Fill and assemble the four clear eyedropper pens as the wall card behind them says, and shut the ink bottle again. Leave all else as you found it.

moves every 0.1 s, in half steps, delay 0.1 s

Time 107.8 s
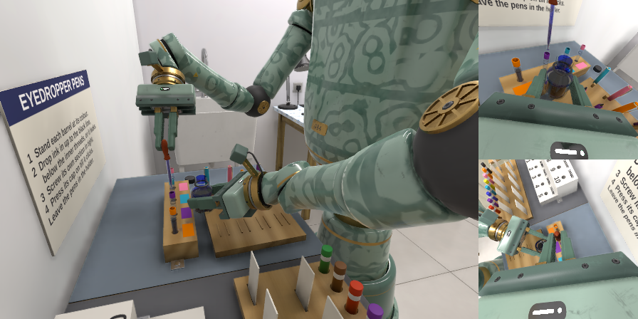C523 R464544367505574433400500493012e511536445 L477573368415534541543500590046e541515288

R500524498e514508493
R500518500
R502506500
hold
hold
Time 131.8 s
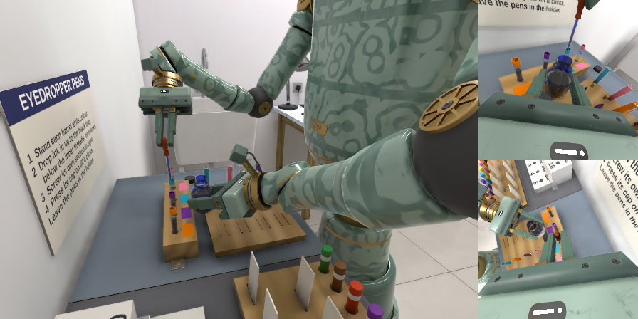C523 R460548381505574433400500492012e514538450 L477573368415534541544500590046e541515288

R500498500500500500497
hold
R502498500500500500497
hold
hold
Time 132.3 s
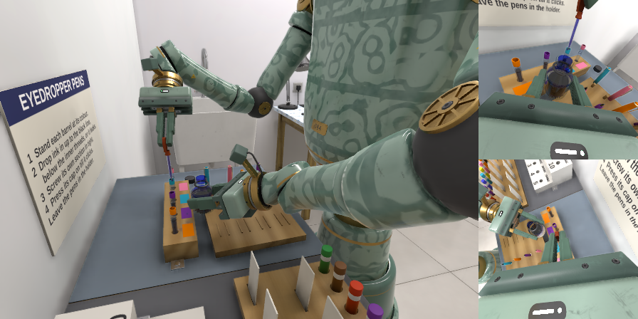C523 R460548381505574433400500492006e514538450 L477573368415534541543500590046e541515288

hold
R500496500
R502482500
R506466496e490494500
R523458485e494496494
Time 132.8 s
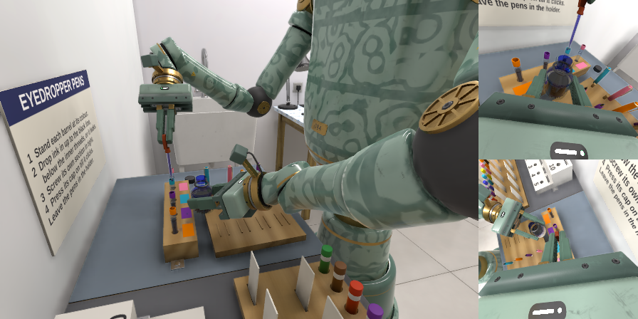C523 R460544381505574433400500492006e512537450 L477573368415534541543500590046e541515288

R544456470
R558452459
R564454455
R564466457498500500500
R558484463e517510477
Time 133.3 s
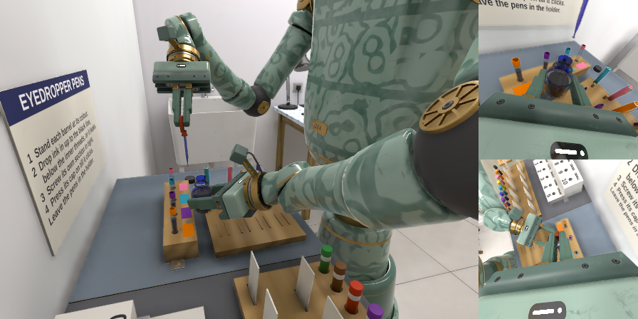C523 R473533372505574433400499493006e511537448 L477573368415534541543500590046e541515288

R537526476e539522480
R512566491e555528489
R502584500e560530495
R500584502e554524499
R502570502e542516500
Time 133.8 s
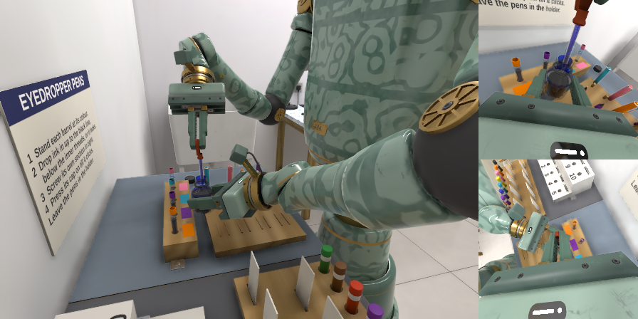C523 R480549367505574433400500492006e525544445 L477573368415534541544500590046e541515288

R502552502e530510501
R500528502
hold
R500500500
hold
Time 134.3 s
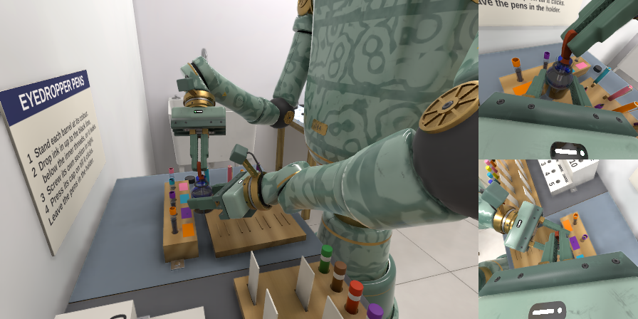C523 R480556368505574433400500493006e529545445 L477573368415534541543500590046e541515288

R502498500500500500504
hold
hold
hold
R500494500
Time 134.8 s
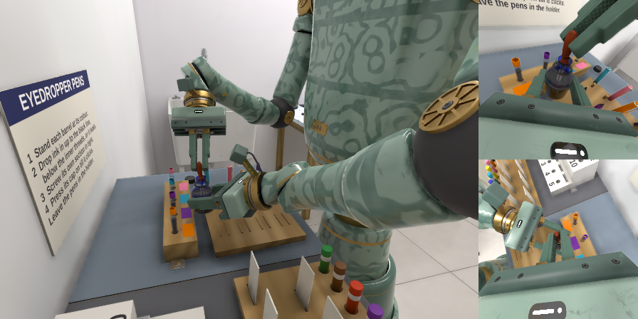C523 R480556368505574433400500493011e529545445 L477573368415534541543500590046e541515288

R500486500
R500468500
R500452500
R502432500e462486496
R500418500e450478496
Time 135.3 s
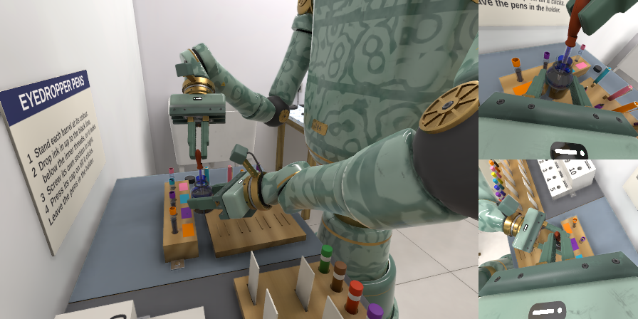C523 R480545368505574433400500493011e523543445 L477573368415534541544500590046e541515288

R496412502e438470501
R488422507e438466507
R465470524e463480514
R442522541e491496518
R434546549e501502518
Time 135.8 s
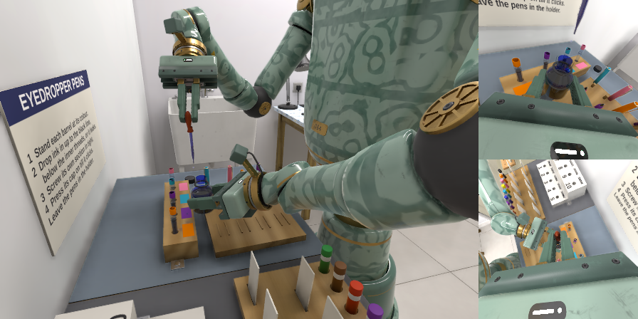C523 R472534373505574433400500492011e512537447 L477573368415534541543500590046e541515288

R436548547e501502514
R448544538e502502508
R465536526e504502502
R483522515502502500500
R496508506
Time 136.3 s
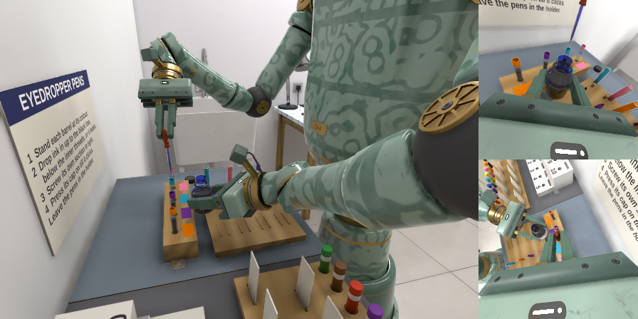C523 R460544381505574433400500493011e512538449 L477573368415534541543500590046e541515288

hold
hold
hold
R500512500
R500524498
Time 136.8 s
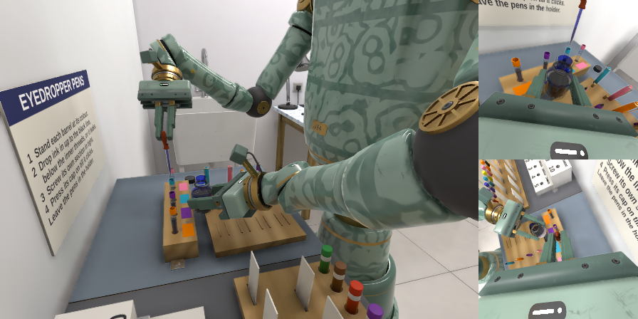C523 R460545381505574433400500493011e513538449 L477573368415534541543500590046e541515288

R502518498
R502506500
hold
hold
R500498500500500502497
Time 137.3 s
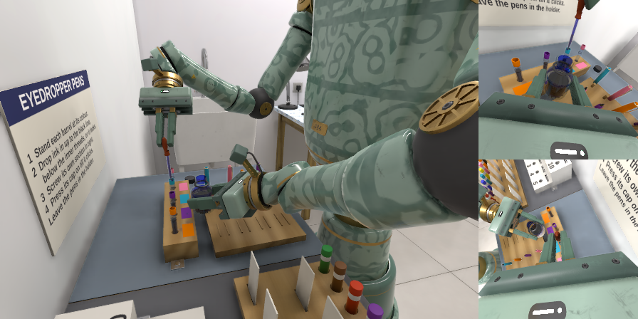C523 R460548381505574433400500493011e514539449 L477573368415534541543500590046e541515288

hold
R502498500500500500497
hold
hold
hold
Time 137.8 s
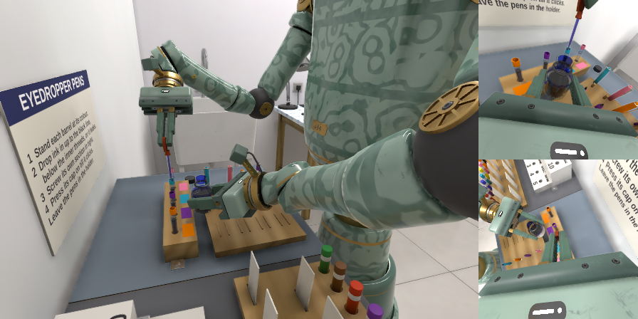C523 R460548381504574433400500493006e514539449 L477573368415534541543500590046e541515288

R500490500
R502472500
R514460491
R535458478e496498494
R552456466e501500488
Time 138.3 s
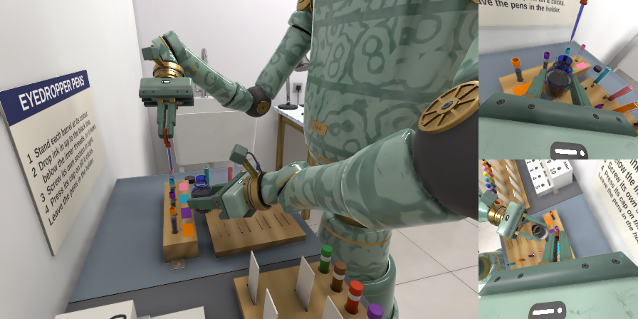C523 R463540379504574433400500493006e512538449 L477573368415534541543500590046e541515288

R562452457e501498486
R566458455e501500484
R564472457e507504482
R548506468e525512483
R521548485e547524488
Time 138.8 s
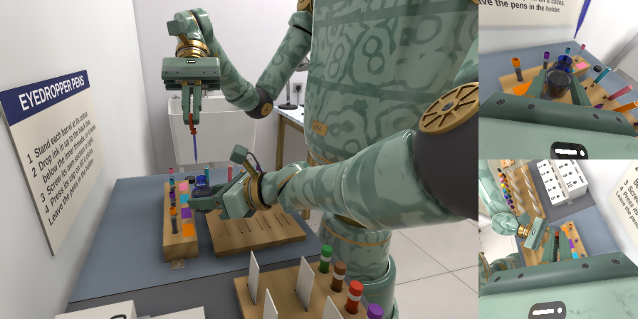C523 R478532369504574433400499493006e513538446 L477573368415534541543500590046e541515288

R506578496498498500500e561530491
R502586502e560528497
R500578502e548520498
R500564502e536514500
R502540502e522508499
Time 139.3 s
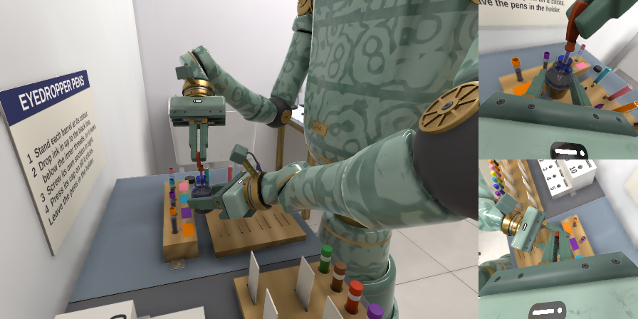C523 R480554368505574433400500492006e529545444 L477573368415534541543500590046e541515288

R502516500
R500502500
hold
hold
R500498500500500500505
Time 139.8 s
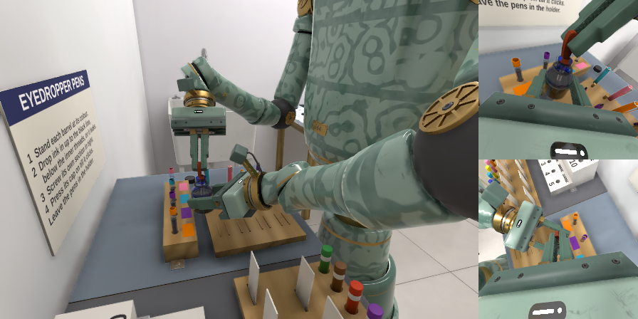C523 R480556368505574433400500493006e530545444 L477573368415534541543500590046e541515288

hold
hold
hold
hold
hold
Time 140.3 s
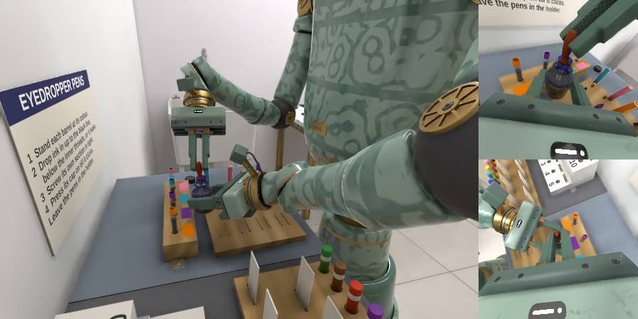C523 R480556368505574433400500493012e530545444 L477573368415534541543500590046e541515288

R502494502
R502486500
R500470500
R500450500
R502430500
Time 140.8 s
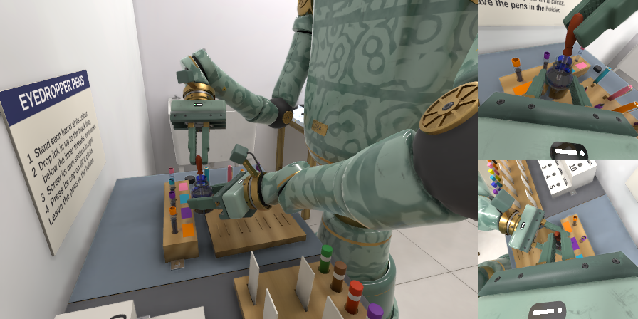C523 R480549368505574433400499493012e526544444 L477573368415534541543500590046e541515288

R500418500e448476497
R496412504e440470501
R489422513e439468511
R470466537e461480526
R451510560500500498500e486494537
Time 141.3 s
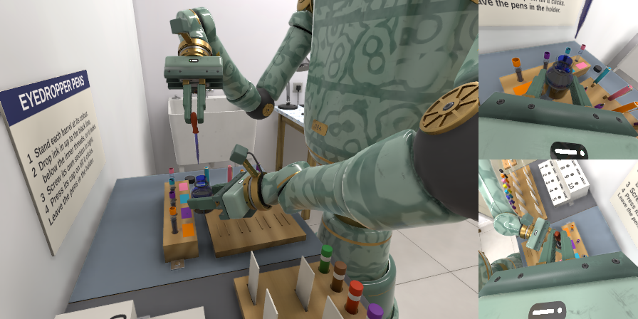C523 R476531371504574433400499493012e512538447 L477573368415534541543500590046e541515288

R442532571e500502540
R442536573e502502536
R443536569e498500532
R445536567e497498528
R455534556e499498520
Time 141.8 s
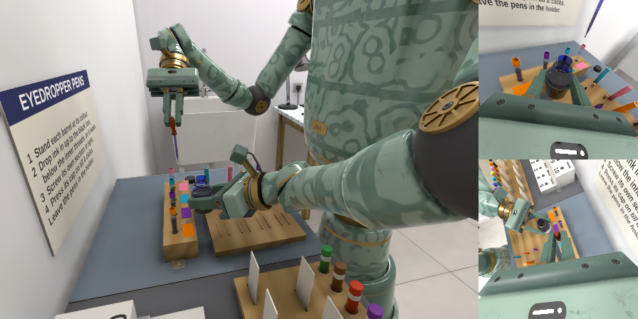C523 R460540391505574433400500492012e512537457 L477573368415534541543500590046e541515288

R470528539e502500510
R485516519
hold
R500500500
hold
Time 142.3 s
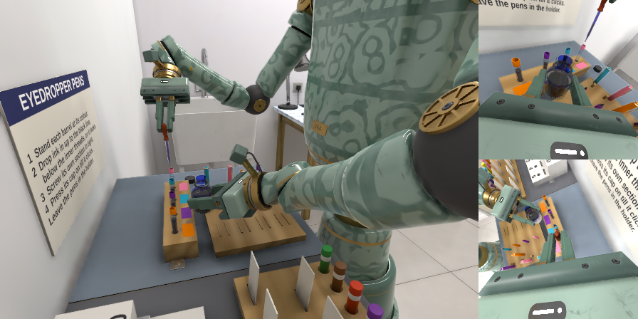C523 R456544396505574433400500493012e512537458 L477573368415534541543500590046e541515288

hold
hold
R502512500
R504522498
R504516500
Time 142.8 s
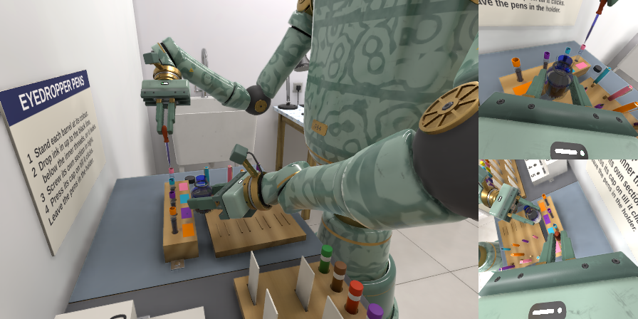C523 R456547396505574433400500493012e513538457 L477573368415534541543500590046e541515288

hold
hold
hold
R500498500500500500497
hold
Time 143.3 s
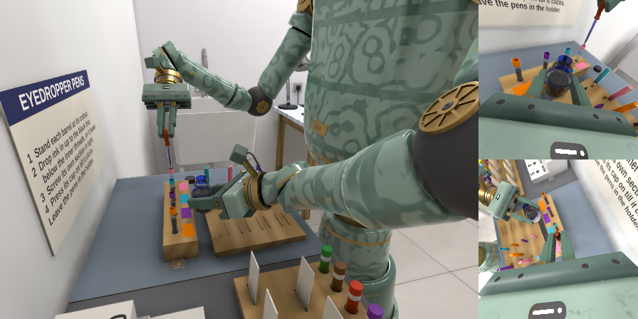C523 R457548396505574433400500493010e514539457 L477573368415534541543500590046e541515288

R500500500500500500497
R502500500
hold
hold
R502490498500500500497
